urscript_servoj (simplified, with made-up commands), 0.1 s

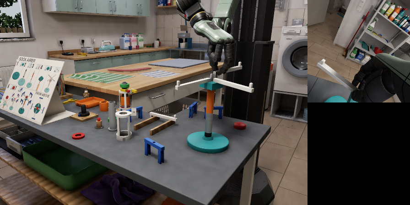R joints -12 38 75 37 -98 -59, 663 256 273, -5 3 -100, 14 99 2, 6, tips 19 42 149, 31 68 150, 8 67 150, -14 51 68. Torso joints 787. Base. Camera 1409 692 402, -67 -68 -28, -71 70 0
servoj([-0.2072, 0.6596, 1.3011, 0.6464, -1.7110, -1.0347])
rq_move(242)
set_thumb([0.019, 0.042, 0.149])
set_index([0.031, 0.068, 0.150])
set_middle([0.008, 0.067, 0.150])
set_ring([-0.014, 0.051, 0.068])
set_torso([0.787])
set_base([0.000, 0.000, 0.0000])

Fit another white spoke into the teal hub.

servoj([-0.2078, 0.6574, 1.2922, 0.6451, -1.7023, -1.0407])
rq_move(255)
set_thumb([0.022, 0.067, 0.139])
set_index([0.028, 0.055, 0.145])
set_middle([0.007, 0.054, 0.144])
set_ring([-0.013, 0.051, 0.068])
set_base([0.000, 0.000, -0.0003])
